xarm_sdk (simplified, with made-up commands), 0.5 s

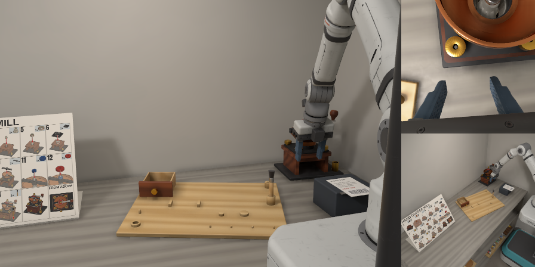R 666 -158 93, 26 -4 -96, -9 -100 2, 60. Base. Camera -391 449 488, 94 -23 -26, -25 -97 -3
arm.set_servo_cartesian([665.7, -157.9, 93.1, 179.0, -15.3, -4.7])
arm.set_gripper_position(462)
base.move(0.0, 0.0, 0.0)

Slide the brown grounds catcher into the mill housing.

arm.set_servo_cartesian([666.2, -36.7, 114.1, 173.7, -14.6, -6.8])
arm.set_gripper_position(231)
base.move(0.2, 0.0, 0.0)
